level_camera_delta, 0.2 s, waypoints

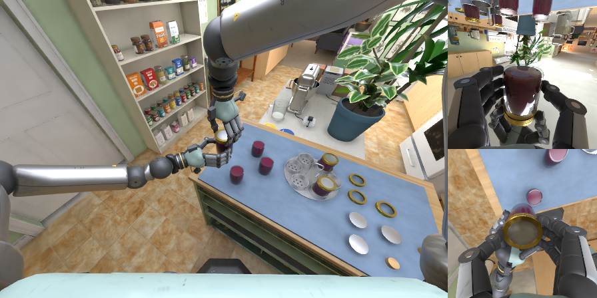R 0 362 394, 1 100 0, 74 -1 -67, 61, tips 0 -39 144, 23 33 146, 0 40 147, -23 31 147. L -3 425 392, 90 2 43, -43 -1 90, 60, tips 0 39 144, 23 -39 146, 0 -38 146, -23 -38 146. Base. Camera 1543, 0 74 67, 100 0 0

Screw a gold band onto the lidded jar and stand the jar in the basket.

R500500500500511501485t500529493i500485497m500485498r500485497 L499500500499500500485t500477495i500514498m500514498r500513498 B500499500
